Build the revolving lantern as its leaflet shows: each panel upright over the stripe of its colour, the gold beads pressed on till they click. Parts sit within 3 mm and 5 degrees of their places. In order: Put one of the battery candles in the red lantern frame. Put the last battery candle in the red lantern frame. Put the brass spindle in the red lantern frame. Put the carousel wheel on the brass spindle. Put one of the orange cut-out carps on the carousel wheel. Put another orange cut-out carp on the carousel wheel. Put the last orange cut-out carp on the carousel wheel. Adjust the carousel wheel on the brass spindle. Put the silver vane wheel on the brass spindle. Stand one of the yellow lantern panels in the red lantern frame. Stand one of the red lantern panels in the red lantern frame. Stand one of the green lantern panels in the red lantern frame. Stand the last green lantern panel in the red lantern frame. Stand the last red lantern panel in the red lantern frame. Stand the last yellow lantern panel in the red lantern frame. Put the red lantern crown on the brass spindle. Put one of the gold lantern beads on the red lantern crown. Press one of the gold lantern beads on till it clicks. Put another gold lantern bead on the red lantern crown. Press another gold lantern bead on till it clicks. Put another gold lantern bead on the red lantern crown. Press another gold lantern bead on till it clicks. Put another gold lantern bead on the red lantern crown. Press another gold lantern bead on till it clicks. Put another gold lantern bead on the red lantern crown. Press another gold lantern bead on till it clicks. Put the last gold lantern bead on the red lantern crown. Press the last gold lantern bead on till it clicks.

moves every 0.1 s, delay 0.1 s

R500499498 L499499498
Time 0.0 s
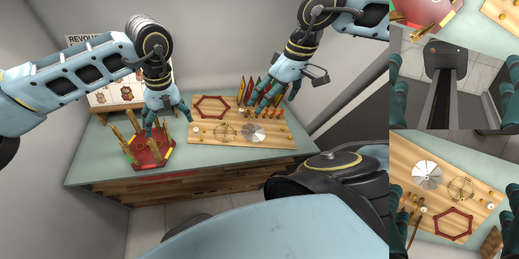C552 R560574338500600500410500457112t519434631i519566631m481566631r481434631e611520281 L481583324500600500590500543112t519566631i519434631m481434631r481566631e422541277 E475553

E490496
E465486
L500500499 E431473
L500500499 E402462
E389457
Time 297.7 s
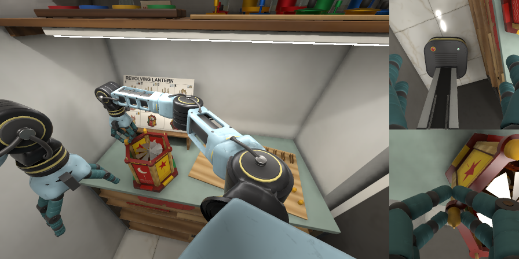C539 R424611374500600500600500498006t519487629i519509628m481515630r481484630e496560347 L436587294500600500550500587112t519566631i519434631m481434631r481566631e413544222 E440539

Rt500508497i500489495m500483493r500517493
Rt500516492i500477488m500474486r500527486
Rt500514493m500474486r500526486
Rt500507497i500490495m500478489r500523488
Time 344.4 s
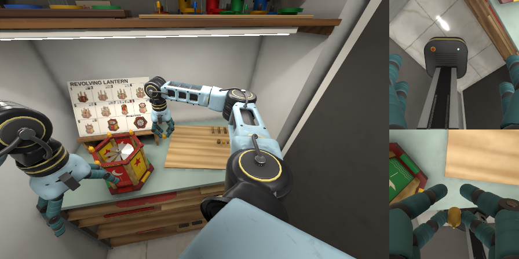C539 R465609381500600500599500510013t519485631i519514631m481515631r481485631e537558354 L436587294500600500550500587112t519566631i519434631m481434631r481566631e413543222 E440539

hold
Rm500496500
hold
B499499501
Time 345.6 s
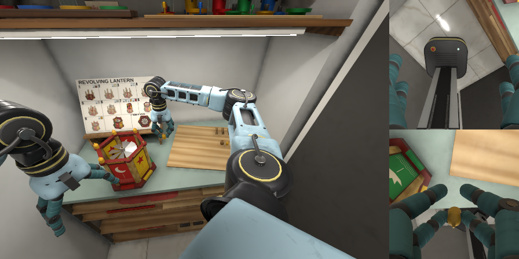C539 R465609381500600500599500510013t519485631i519514631m481515631r481485632e537558354 L436587294500600500550500587112t519566631i519434631m481434631r481566631e413543222 E440539

B492493518
Rr500504498 B492493518
B493493517
B493493516
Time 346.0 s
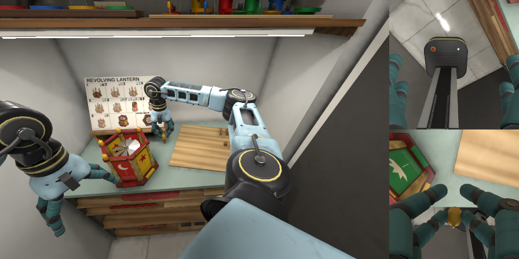C539 R465609381500600500599500510013t519485631i519514631m481515631r481485632e537558355 L436587294500600500550500587112t519566631i519434631m481434631r481566631e413544222 E440539

Rr500504498 B494494514
B495495512
B496496510
B496497508
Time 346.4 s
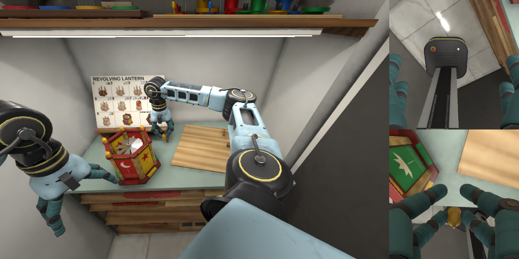C539 R465609381500600500599500510013t519485631i519514631m481515631r481485631e537558354 L436587294500600500550500587112t519566631i519434631m481434631r481566631e413543222 E440539

B497498506
hold
B499499503
B498497506
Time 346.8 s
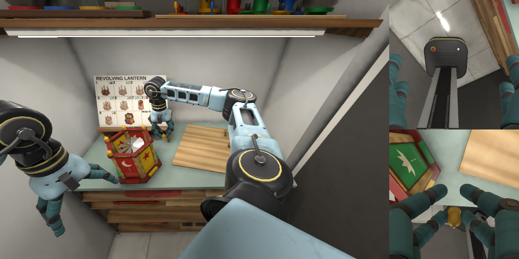C539 R465609381500600500599500510013t519485631i519514631m481515631r481485631e537558355 L436587294500600500550500587112t519566631i519434631m481434631r481566631e413544222 E440539

B496496509
B496497508
hold
hold
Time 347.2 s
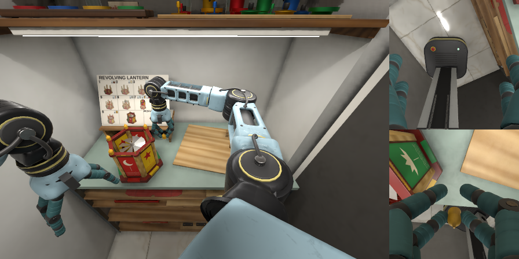C539 R465609380500600500599500510013t519485631i519514631m481515631r481485631e537558354 L436587294500600500550500587112t519566631i519434631m481434631r481566631e412543222 E440539

hold
hold
hold
hold
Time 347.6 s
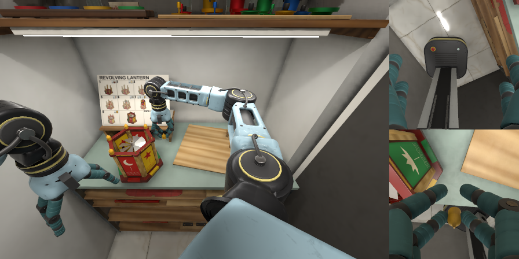C539 R465609381500600500599500510013t519485631i519514631m481515631r481485631e537558354 L436587294500600500550500587112t519566631i519434631m481434631r481566631e413543222 E440539

hold
Rr500505499
hold
hold
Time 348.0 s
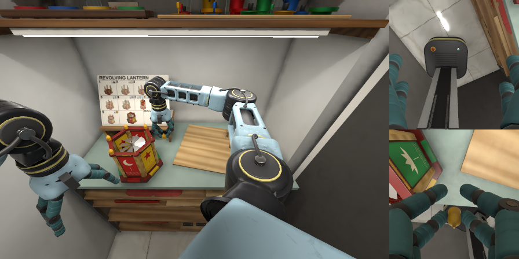C539 R465609381500600500599500510013t519485631i519514631m481515631r481485631e537558354 L436587294500600500550500587112t519566631i519434631m481434631r481566631e413543222 E440539

hold
Rm500495499
Rr500504499
R500499498
R492496499500499500500
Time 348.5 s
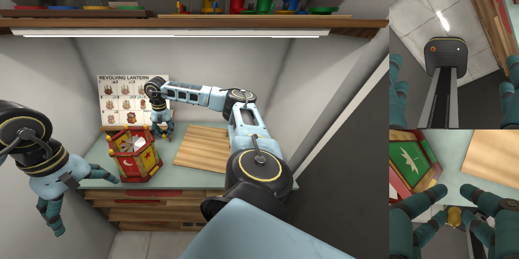C539 R465609381500600500599500510013t519485631i519514631m481515631r481485631e537558354 L436587294500600500550500587112t519566631i519434631m481434631r481566631e413543222 E440539

R483493499
R471489499499497501500
R462488500499497501500
R463493499499496502500r500505498
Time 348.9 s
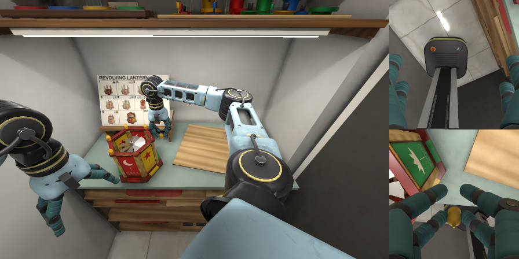C539 R459607381500600499599500512013t519485631i519514631m481515631r481485631e530558355 L436587294500600500550500587112t519566631i519434631m481434631r481566631e413543222 E440539

R469499499m500495498
R480503499
R490502499
hold
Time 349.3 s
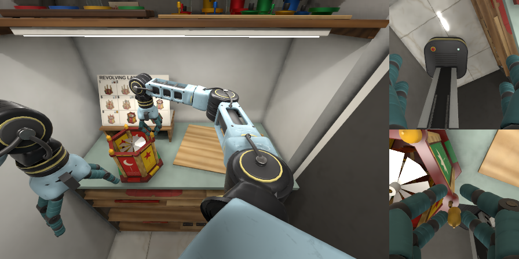C539 R450607381499600498599501515013t519485631i519514631m481515631r481485631e523558355 L436587294500600500550500587112t519566631i519434631m481434631r481566631e413543222 E440539

hold
Rm500496498
hold
hold
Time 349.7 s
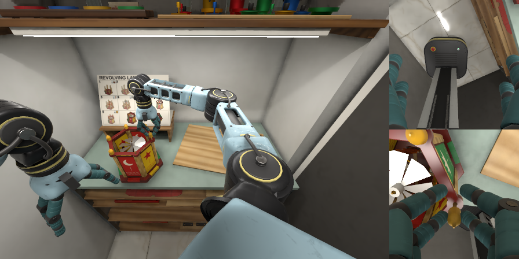C539 R449607381499600498599502515013t519485631i519514631m481515631r481485631e522558355 L436587294500600500550500587112t519566631i519434631m481434631r481566631e413543222 E440539

R501502498
R501505498
R501507498
R501508498r500504498
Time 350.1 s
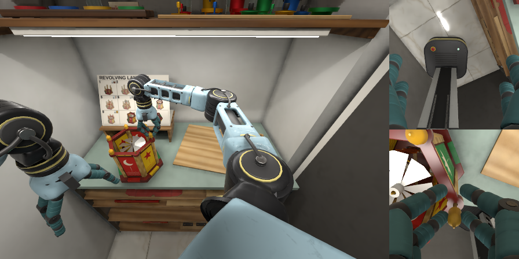C539 R450608381499600498599502515013t519485631i519514631m481515631r481485631e522559355 L436587294500600500550500587112t519566631i519434631m481434631r481566631e413543222 E440539

R501508498m500495499
R501508498t500495500i500505500m500500499r500499498
Rm500501499r500498499
Rm500502499r500498499
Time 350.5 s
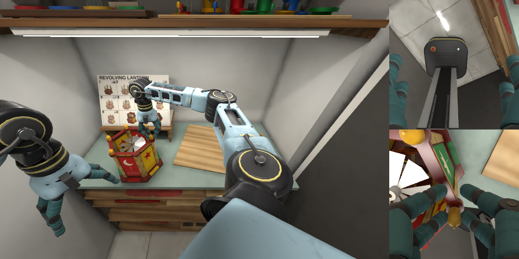C539 R450611381499600498599502515017t519483631i519516631m481515631r481484630e523559355 L436587294500600500550500587112t519566631i519434631m481434631r481566631e413543222 E440539

Rr500498500
Ri500501500m500503501r500497501
R500492498501500499500
R500484498502500499500t500505500i500496500m500498501r500502501
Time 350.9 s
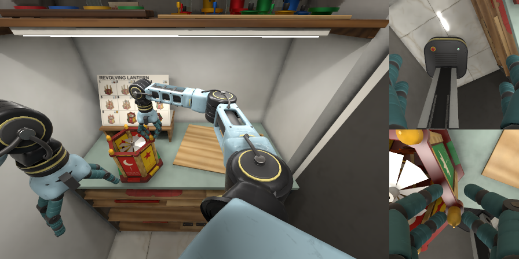C539 R450611381499600498599502515023t519480631i519519631m481518630r481482630e523559355 L436587294500600500550500587112t519566631i519434631m481434631r481566631e413543222 E440539

R500483498m500496501
R501488498502500499500t500505500i500495500r500504500
R501494498t500505500i500495500m500495500r500504500
Rt500505500i500495500m500494500r500504500
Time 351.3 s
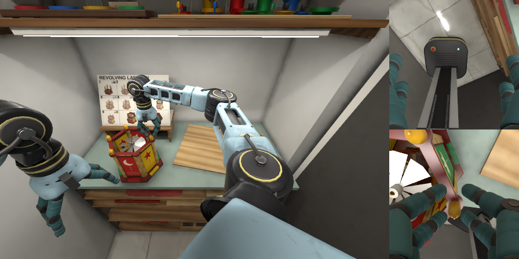C539 R450607381500600500599500515013t519485631i519515631m481515631r481484631e522558355 L436587294500600500550500587112t519566631i519434631m481434631r481566631e413543222 E440539

Rt500504500i500495500r500504500
Ri500497500r500504500
Rt500504498i500495498m500494497r500505498
Rt500501500i500499500m500500499r500502500
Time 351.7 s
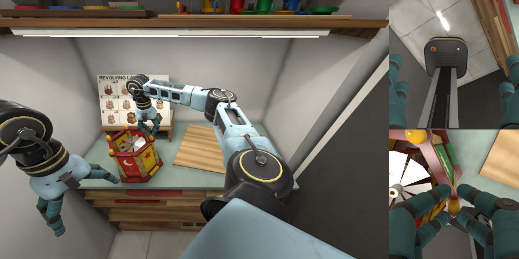C539 R450607381500600501599500515004t519490631i519510631m481510631r481489631e522558355 L436587294500600500550500587112t519566631i519434631m481434631r481566631e413543222 E440539

R500502498m500501500
R500506498r500500501
R500510498
R501512498
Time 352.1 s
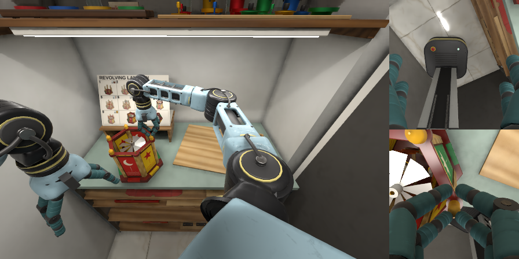C539 R450608381500600501599500515002t519491631i519509631m481510631r481490631e522559355 L436587294500600500550500587112t519566631i519434631m481434631r481566631e413543222 E440539

R501515499
R501517499
R500517500m500499501
R500515500r500502501
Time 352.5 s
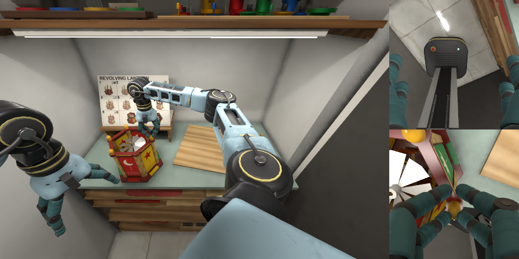C539 R449609381499600500599501515003t519491631i519509631m481511630r481489630e521559356 L436587295500600500550500587112t519566631i519434631m481434631r481566631e412544223 E440539

R500506500
R500497500t500494500i500506500m500504502r500496502
R500495500t500490500i500510500m500510502r500490501
R501495499m500511501r500488501
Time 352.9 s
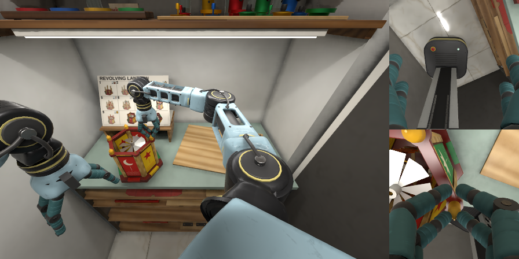C539 R449608381500600500599500515008t519488631i519512631m481512631r481489631e521559356 L436587295500600500550500587112t519566631i519434631m481434631r481566631e413544223 E440539

Rm500511501
Rm500504500r500497500
Rm500500499r500501499
R501499498500500500500m500498499
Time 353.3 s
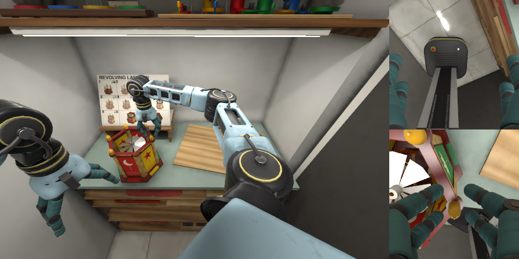C539 R450607380500600501599500515022t519481631i519519631m481522632r481479632e522558355 L436587294500600500550500587112t519566631i519434631m481434631r481566631e413543222 E440539

R500507499m500498499
R500514499r500501500
R500514499
hold
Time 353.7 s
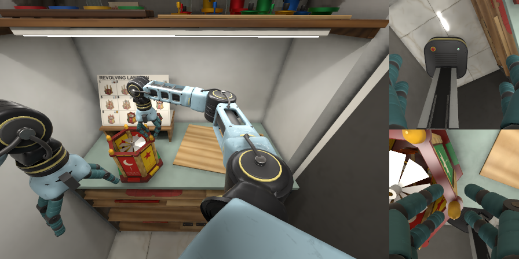C539 R450610381500600500599500515022t519481631i519519631m481520631r481480631e522559355 L436587294500600500550500587112t519566631i519434631m481434631r481566631e413543222 E440539

hold
R501500498
hold
Rt500504500i500496500m500495500r500505500
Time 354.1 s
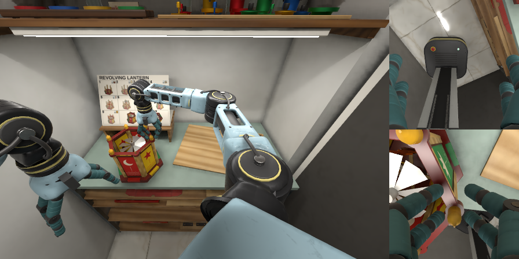C539 R450611381500600500599500515022t519481631i519519631m481520631r481480631e522560355 L436587294500600500550500587112t519566631i519434631m481434631r481566631e413543222 E440539

hold
Rt500504500i500496500
Rt500505498i500493498m500493498r500507498
Rt500501500i500499500m500499500r500501500
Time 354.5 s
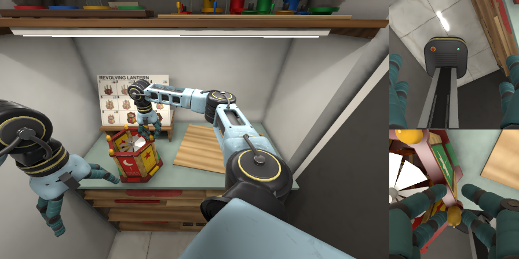C539 R450611381500600500599500515013t519486631i519515631m481515631r481485631e522560355 L436587294500600500550500587112t519566631i519434631m481434631r481566631e413543222 E440539

R501497499m500499500r500501500
R501495499
hold
hold
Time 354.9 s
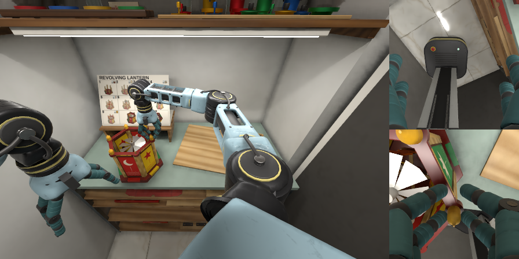C539 R450611381500600500599500515013t519485631i519514631m481516631r481484632e522560355 L436587294500600500550500587112t519566631i519434631m481434631r481566631e413543222 E440539

R500498498r500502499
Rm500498500r500503499
hold
Rr500503499
hold
Rm500497499
R501499498r500503499
Rr500504499
hold
Rm500497499r500504498
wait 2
Rt500495500i500506500m500503499r500498499
Rr500497499
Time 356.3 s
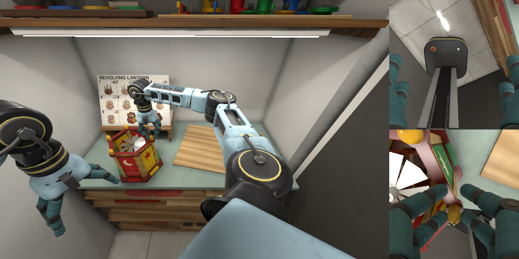C539 R450611381500600500599500515013t519485631i519515631m481515631r481484631e522560355 L436587294500600500550500587112t519566631i519434631m481434631r481566631e413543222 E440539

Rm500504499r500497499
Rt500498500i500502500m500503500r500497500
R501494498r500498501
R502485498
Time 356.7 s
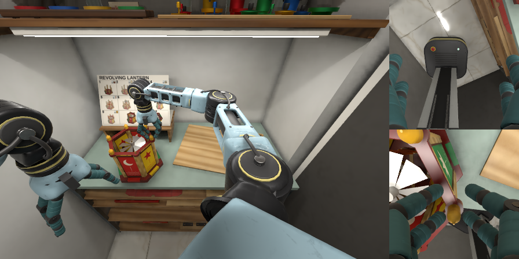C539 R450610381500600500599500515024t519480631i519520631m481519631r481481630e522559355 L436587294500600500550500587112t519566631i519434631m481434631r481566631e413543222 E440539

R506473499500503500500
R514460501500508500500
R529463503500516500500
R547482507500525500500
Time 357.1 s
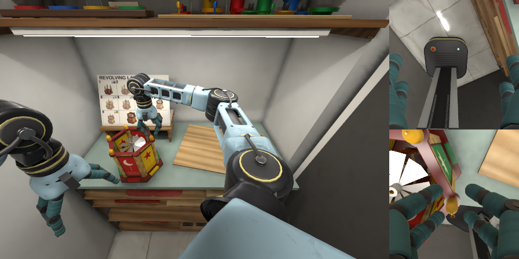C539 R452602381500600501599500511024t519480631i519520631m481520631r481480631e525557355 L436587294500600500550500587112t519566631i519434631m481434631r481566631e413543222 E440539

R563505510500533500500
R572522512500539500500
R575529512499541500500
R575531512499542499500
